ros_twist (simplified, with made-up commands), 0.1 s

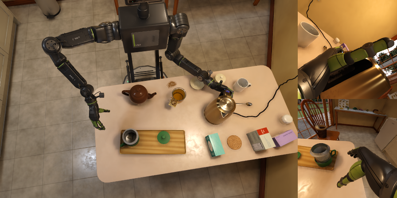R 504 -308 171, 20 45 -87, 94 -33 4, 96, tips 15 -12 123, 21 106 124, 4 106 125, -13 107 122, -28 104 102. L 460 483 149, 100 -3 1, -3 -100 0, 62, tips 123 -6 34, 23 -81 105, 4 -85 111, -13 -78 106, -32 -69 91. Base. Camera 836 -70 1335, -35 4 -94, 13 99 -1

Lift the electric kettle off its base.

right_twist: {linear: {x: 0.000, y: 0.000, z: 0.000}, angular: {x: 0.00, y: 0.00, z: 0.00}}
right_gripper: {position: 0.096}
right_thumb: {thumb_x: 0.000, thumb_y: 0.000, thumb_z: 0.000}
right_index: {index_x: 0.000, index_y: 0.000, index_z: 0.000}
right_middle: {middle_x: 0.000, middle_y: 0.000, middle_z: 0.000}
right_ring: {ring_x: 0.000, ring_y: 0.000, ring_z: 0.000}
right_little: {little_x: 0.000, little_y: 0.000, little_z: 0.000}
left_twist: {linear: {x: 0.000, y: 0.000, z: 0.000}, angular: {x: 0.00, y: 0.00, z: 0.00}}
left_gripper: {position: 0.061}
left_thumb: {thumb_x: 0.000, thumb_y: 0.000, thumb_z: 0.000}
left_index: {index_x: 0.000, index_y: 0.039, index_z: 0.011}
left_middle: {middle_x: -0.005, middle_y: 0.039, middle_z: 0.020}
left_ring: {ring_x: -0.005, ring_y: 0.034, ring_z: 0.020}
left_little: {little_x: -0.010, little_y: 0.030, little_z: 0.015}
cmd_vel: {linear: {x: 0.000, y: 0.000}, angular: {z: 0.00}}
